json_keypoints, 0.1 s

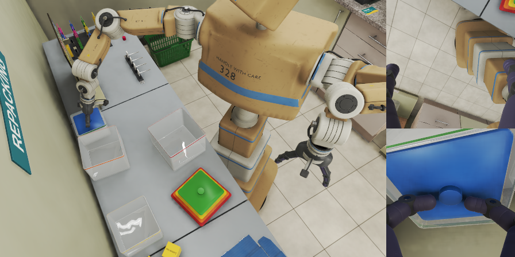R 411 -612 903, 24 -24 -94, 70 71 -1, 31, tips 0 -24 130, 0 23 130. L 300 297 1152, 0 0 -100, 0 -100 0, 126, tips 0 75 146, 0 -74 147. Base. Camera 756 227 1925, -45 -32 -83, -53 85 -4
{"right": {"points": [382.0, -582.5, 1016.3, 392.7, -629.8, 903.6, 428.5, -593.5, 903.3], "thumb": [0.0, -24.5, 129.9], "index": [0.0, 23.1, 130.5]}, "left": {"points": [300.5, 296.8, 1271.8, 300.3, 223.9, 1151.7, 300.3, 370.0, 1151.9], "thumb": [0.0, 74.6, 146.0], "index": [0.0, -74.1, 146.5]}, "base": [0.0, 0.0, 0.000]}

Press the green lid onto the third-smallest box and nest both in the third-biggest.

{"right": {"points": [382.1, -582.3, 1016.5, 393.4, -628.9, 903.8, 427.9, -593.9, 903.5], "thumb": [0.0, -23.8, 130.0], "index": [0.0, 22.9, 130.6]}, "left": {"points": [300.8, 296.9, 1271.8, 300.4, 224.0, 1151.7, 300.4, 370.1, 1151.8]}, "base": [0.1, 0.0, 0.000]}
